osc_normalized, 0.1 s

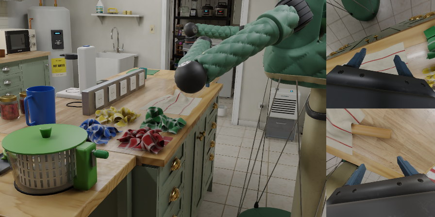R 641 -290 1101, 0 0 -100, 68 -74 0, 90. L 469 119 1048, 0 0 -100, 56 83 0, 80. Base. Camera 139 1725 1400, 30 -91 -28, -95 -32 2

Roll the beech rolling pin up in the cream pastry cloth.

[0.013, 0.031, -0.039, 0.001, 0.002, 0.097, -0.64, 0.019, 0.007, -0.024, 0.003, 0.004, -0.078, -0.36, 0.000, 0.000, 0.000]
